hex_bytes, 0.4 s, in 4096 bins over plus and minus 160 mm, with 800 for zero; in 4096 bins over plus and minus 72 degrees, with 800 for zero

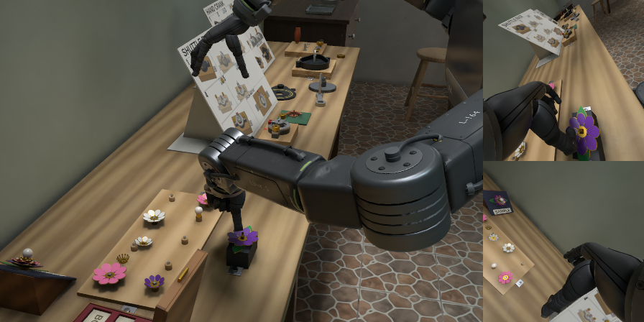R -40 312 1011, 0 100 0, -99 0 15, 81, tips 13 -10 103, 18 89 104, 3 90 105, -11 90 102, -24 88 86. L -7 521 802, 9 100 1, 19 -1 -98, 32, tips 12 -8 94, 12 -70 95, 5 -37 61, -8 -34 54, -18 -33 49. Base. Camera 582, 0 45 89, 100 -1 0

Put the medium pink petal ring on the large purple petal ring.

80080080080080080000080080080080080080080080080080080080080080080074F4438008157C46CE9F58067F97F18078097FB8008008137F87F580A8057FA80C800800800
